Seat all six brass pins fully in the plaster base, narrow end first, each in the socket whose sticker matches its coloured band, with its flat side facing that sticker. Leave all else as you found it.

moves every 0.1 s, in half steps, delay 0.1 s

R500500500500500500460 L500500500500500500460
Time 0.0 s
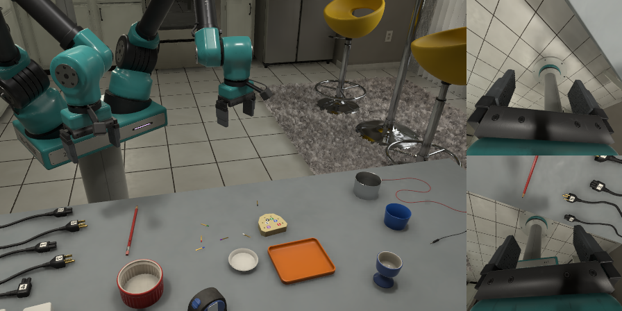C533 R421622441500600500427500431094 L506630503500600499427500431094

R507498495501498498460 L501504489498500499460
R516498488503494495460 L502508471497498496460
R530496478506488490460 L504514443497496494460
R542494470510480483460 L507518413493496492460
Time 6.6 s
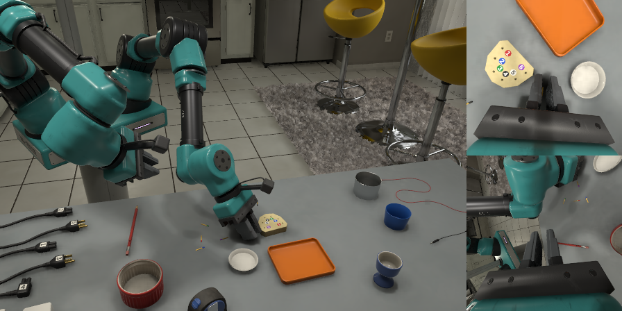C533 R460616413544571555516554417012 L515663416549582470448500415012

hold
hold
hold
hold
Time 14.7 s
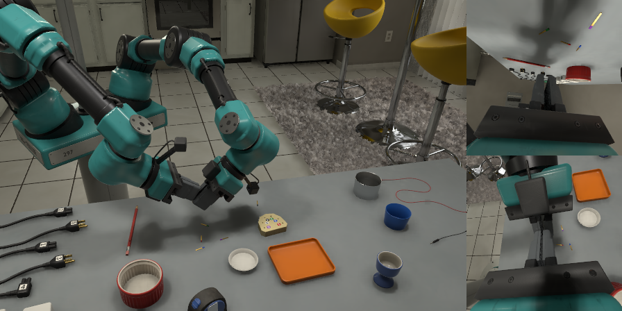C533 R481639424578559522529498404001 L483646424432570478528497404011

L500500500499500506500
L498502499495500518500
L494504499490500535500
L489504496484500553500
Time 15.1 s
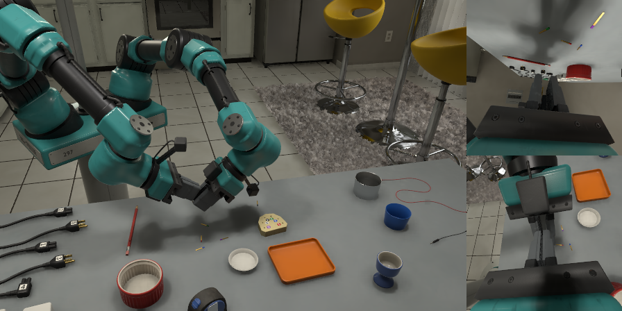C533 R481639424578559522529498404001 L482646424428566477529497404012

L489504496481502563500
L490502497479502566500
L494500499484502550500
L497500501493500526500
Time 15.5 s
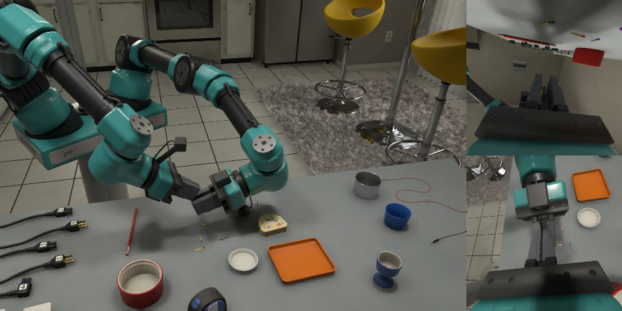C533 R481639424578559522529498404001 L480646423410532472529497404012

L498500499
hold
hold
hold
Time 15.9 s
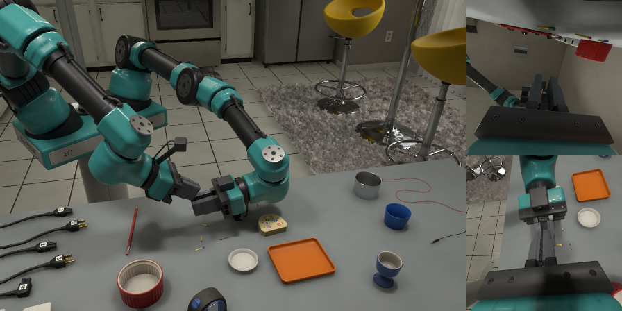C533 R481639424578559522529498404001 L480647423406515471529497404012

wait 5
L500500500500502500488
hold
hold
hold
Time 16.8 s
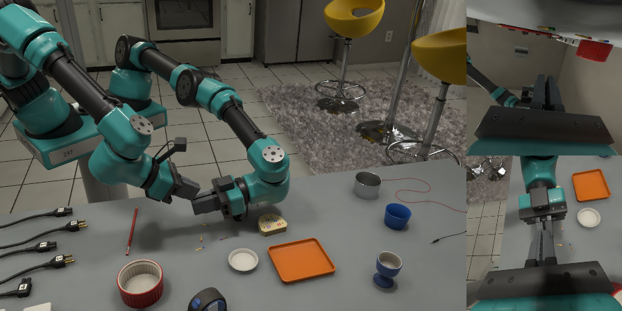C533 R481639424578559522529498404001 L479647423405515472528497404002

hold
hold
R500500500500500500510
hold
hold
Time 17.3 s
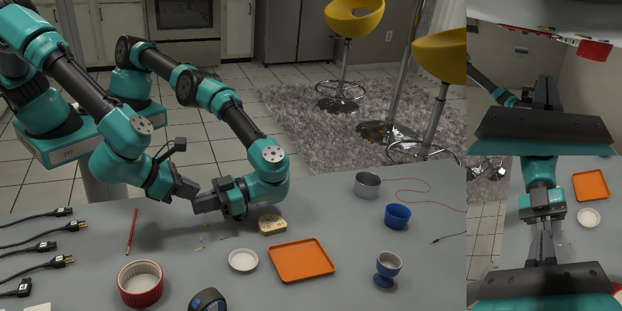C533 R481639424578559522529498404001 L479647423405515472528497404001

hold
R500496500
R498488499
R496480500
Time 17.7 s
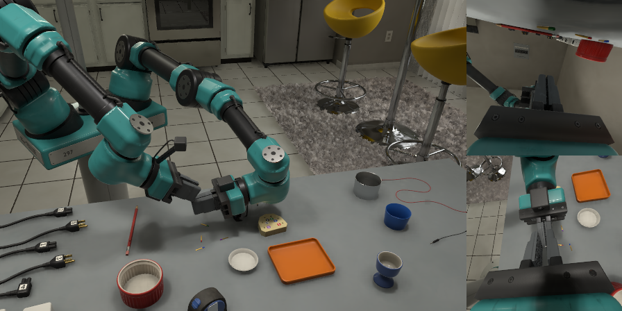C533 R481638424578559522529498404011 L479647423405515472528497404001

R496476500
R498480499
hold
R500498500
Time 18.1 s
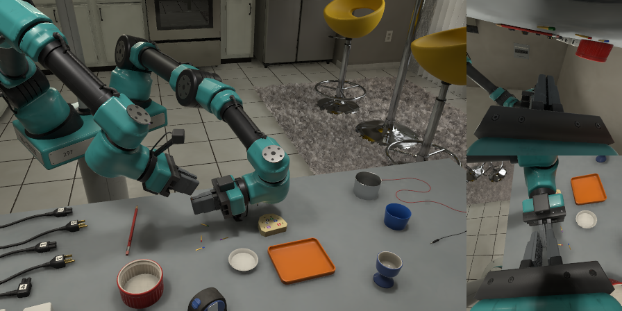C533 R480634424578559522529498404011 L479647423405515472528497404001

hold
hold
R501498510494494503500 L502500505497500498500
R503496520485484506500 L505500512493500496500
R503496531475472509500 L509500517488502493500
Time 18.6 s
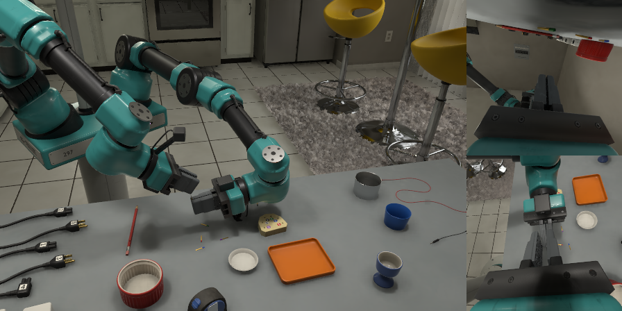C533 R480634424577560523531496405011 L479647423405515472528496404001

R502498538465462513500 L509502517482504492500
R504498543460458514500 L509502517480504491500
R503498540458456513500 L509500517478504490500
R501498535458456513500 L509498517478506490500
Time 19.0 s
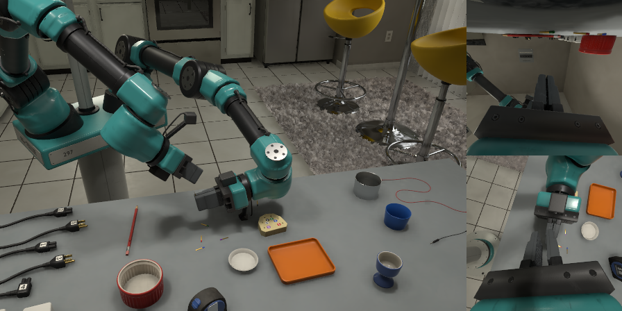C533 R481633432564572526556479420011 L481647427406517472526483405001

R501502535458456513500 L507500516478506490500
R500504532460456514500 L507500516478504490500
R500504530460456514500 L507498516479504488500
R499504527458456513500 L507500516479504488500
